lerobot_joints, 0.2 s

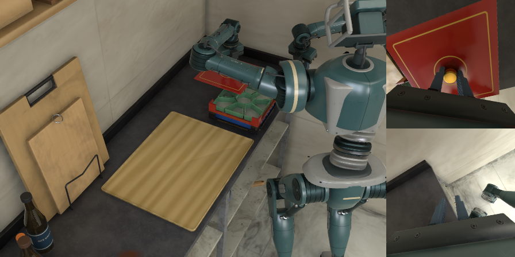R joints 105 -1 -101 93 -90 95 142, 416 37 165, 27 -27 -92, -76 -65 -3, 22. L joints 110 64 -114 99 98 -83 57, 457 355 137, 0 0 -100, 41 -91 0, 29. Torso joints 319. Base. Camera -1218 659 1301, 74 -7 -66, -9 -100 0
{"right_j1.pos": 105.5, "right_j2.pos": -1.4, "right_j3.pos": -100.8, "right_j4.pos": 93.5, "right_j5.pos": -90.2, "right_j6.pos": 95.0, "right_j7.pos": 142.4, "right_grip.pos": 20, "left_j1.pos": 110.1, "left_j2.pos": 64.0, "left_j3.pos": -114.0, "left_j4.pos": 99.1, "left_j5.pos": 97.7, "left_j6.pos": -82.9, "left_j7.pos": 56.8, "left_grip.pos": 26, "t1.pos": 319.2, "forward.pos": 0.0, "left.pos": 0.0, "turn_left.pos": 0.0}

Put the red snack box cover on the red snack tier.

{"right_j1.pos": 105.5, "right_j2.pos": -1.3, "right_j3.pos": -100.9, "right_j4.pos": 93.6, "right_j5.pos": -90.2, "right_j6.pos": 95.0, "right_j7.pos": 142.4, "right_grip.pos": 20, "left_j1.pos": 111.8, "left_j2.pos": 63.6, "left_j3.pos": -114.8, "left_j4.pos": 108.9, "left_j5.pos": 97.4, "left_j6.pos": -82.1, "left_j7.pos": 67.2, "left_grip.pos": 0, "t1.pos": 319.5, "forward.pos": 0.0, "left.pos": 0.0, "turn_left.pos": 0.0}
